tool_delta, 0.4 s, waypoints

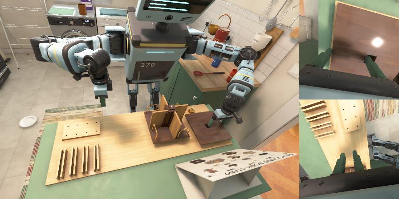R -151 489 454, 0 100 -1, -25 1 97, 22. L 518 684 534, 1 100 0, -97 1 -25, 95. Base. Camera 749, 9 70 71, 99 -13 0

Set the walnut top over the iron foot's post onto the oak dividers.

R500500500 L499505354499500500488
